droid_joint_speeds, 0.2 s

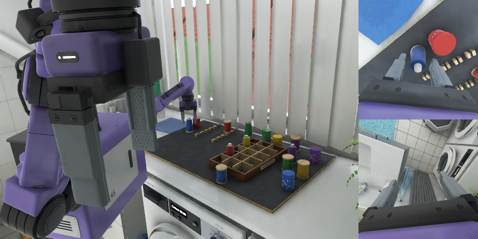R joints 162 -8 -52 59 86 -154 25, 403 -409 494, 0 0 -100, 0 100 0, 94. L joints 117 119 92 56 -68 -129 -95, 80 826 71, 0 0 -100, 97 24 0, 56. Torso joints 740. Base. Camera 546 -631 622, -32 89 -33, 95 31 -7

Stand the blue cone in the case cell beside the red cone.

[0.00, 0.00, 0.00, 0.00, 0.00, 0.00, 0.00, 0.00, 0.00, 0.00, -0.01, 0.01, 0.00, 0.00, 0.01, 0.83, 0.000, 0.000, 0.000, 0.00]
